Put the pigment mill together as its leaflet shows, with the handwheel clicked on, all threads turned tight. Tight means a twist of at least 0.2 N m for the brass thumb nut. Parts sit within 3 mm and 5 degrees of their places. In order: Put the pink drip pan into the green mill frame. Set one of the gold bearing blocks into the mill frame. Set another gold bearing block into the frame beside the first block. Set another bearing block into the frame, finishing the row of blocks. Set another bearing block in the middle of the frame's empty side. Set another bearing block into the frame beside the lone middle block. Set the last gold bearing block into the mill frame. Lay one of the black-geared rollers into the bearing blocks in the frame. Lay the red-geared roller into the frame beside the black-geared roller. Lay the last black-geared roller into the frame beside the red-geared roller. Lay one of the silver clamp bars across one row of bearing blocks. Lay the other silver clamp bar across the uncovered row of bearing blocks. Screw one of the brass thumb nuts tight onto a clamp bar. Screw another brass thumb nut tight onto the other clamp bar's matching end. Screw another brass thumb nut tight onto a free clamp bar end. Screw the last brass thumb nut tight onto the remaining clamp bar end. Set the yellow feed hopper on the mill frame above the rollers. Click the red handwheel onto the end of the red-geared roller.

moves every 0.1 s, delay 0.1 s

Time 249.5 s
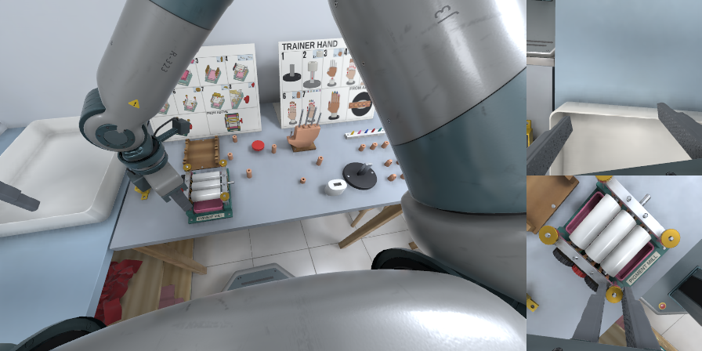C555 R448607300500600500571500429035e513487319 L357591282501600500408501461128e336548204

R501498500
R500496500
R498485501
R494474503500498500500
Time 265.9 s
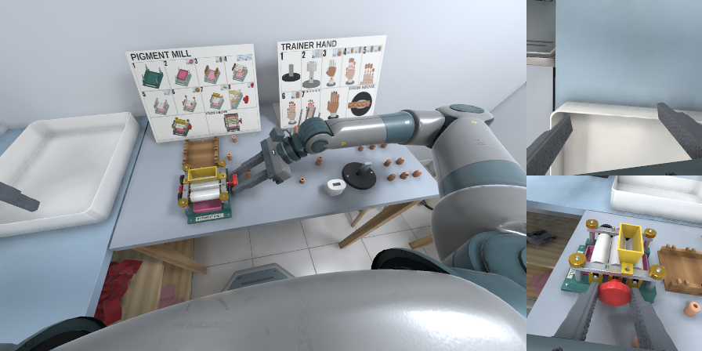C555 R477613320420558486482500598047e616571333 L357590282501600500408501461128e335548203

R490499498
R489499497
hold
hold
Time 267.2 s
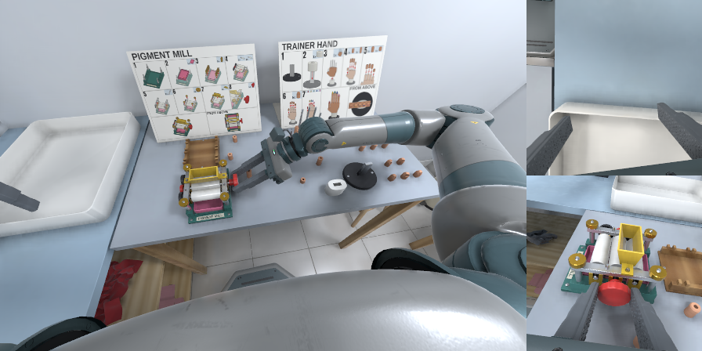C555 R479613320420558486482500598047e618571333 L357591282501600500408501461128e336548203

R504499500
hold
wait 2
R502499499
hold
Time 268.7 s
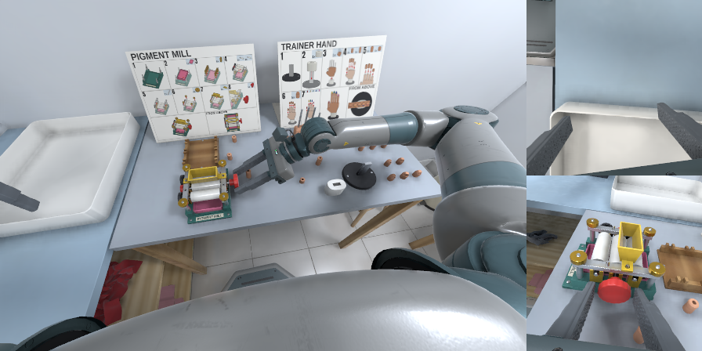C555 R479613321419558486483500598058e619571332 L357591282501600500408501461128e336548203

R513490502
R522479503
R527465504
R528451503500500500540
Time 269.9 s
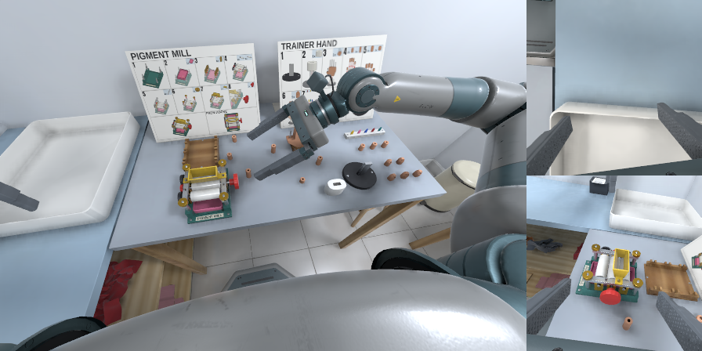C555 R494585323419557486483500598128e632553324 L357590282501600500408501461128e336548203

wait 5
R500500500
hold
hold
hold
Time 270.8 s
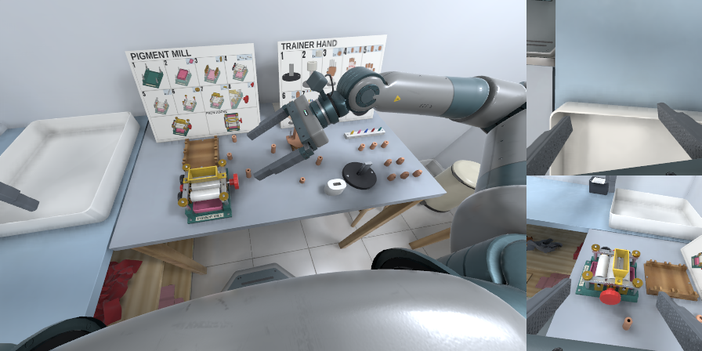C555 R493585323419557486483500598128e632553324 L357590282501600500408501461128e336548203

hold
hold
hold
hold
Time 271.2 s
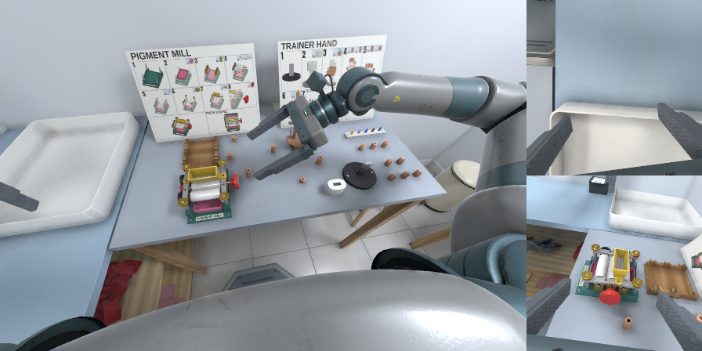C555 R493585323419557486483500598128e632553324 L357590282501600500408501461128e336548203

hold
hold
hold
hold
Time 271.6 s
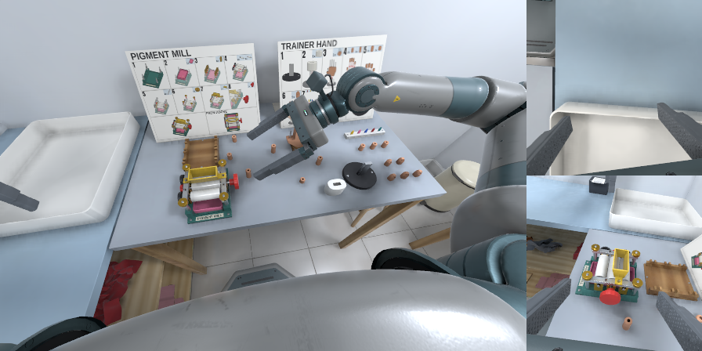C555 R493585323419557486483500598128e632553324 L357590282501600500408501461128e336548203

done
